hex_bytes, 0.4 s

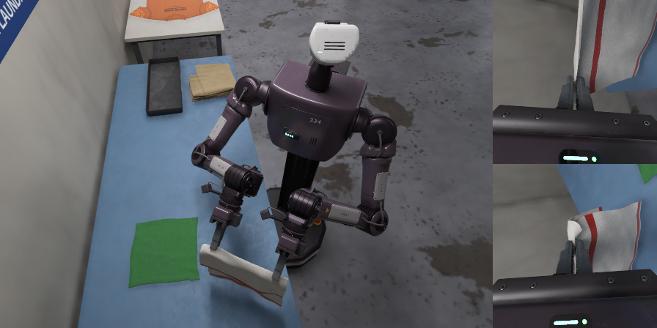R -91 794 304, -33 62 -71, 26 78 56, 4. L 84 793 221, -33 63 -71, 26 78 57, 4. Base. Camera 1105, 0 80 60, 100 0 0

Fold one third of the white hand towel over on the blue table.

80D8047F2800800800FFF80C8027EF800800800FFF62073064D
